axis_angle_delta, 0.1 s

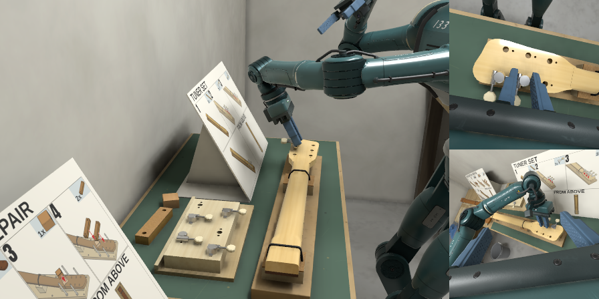R 366 -75 394, 56 66 -50, 51 -75 -43, 110. L 448 71 98, -47 2 -88, 4 100 0, 21. Base. Camera 418 1306 533, 17 -92 -35, -98 -18 -1

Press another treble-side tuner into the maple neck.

right position: 0.0 0.0 0.0
left position: 0.0 0.0 -0.9; rotation: 0.01 -0.22 0.98 0.1; gripper: 1.2
base: 0.0 0.0 0.0
